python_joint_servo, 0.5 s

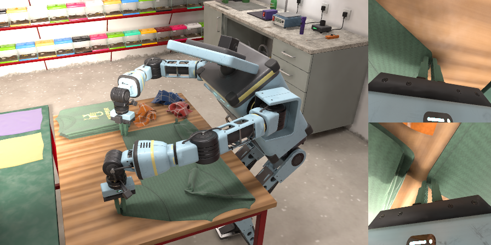R joints 121 42 -93 90 88 -85 3, 577 -242 794, 1 0 -100, -71 71 -1, 11. L joints 124 20 -100 39 98 -84 -72, 702 272 794, 0 0 -100, 100 0 0, 9. Torso joints 304. Base. Camera 803 1220 1693, -30 -81 -50, -93 36 -2
right.servo_j([2.119, 0.729, -1.621, 1.569, 1.535, -1.485, 0.056])
right.gripper.move(0.011)
left.servo_j([2.157, 0.351, -1.753, 0.677, 1.712, -1.460, -1.255])
left.gripper.move(0.009)
torso.move(0.304)
base.move(0.000, 0.000, 0.000)

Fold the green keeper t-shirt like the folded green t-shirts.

right.servo_j([2.117, 0.725, -1.624, 1.590, 1.529, -1.489, 0.080])
right.gripper.move(0.000)
left.servo_j([2.159, 0.389, -1.754, 0.754, 1.704, -1.451, -1.216])
left.gripper.move(0.006)
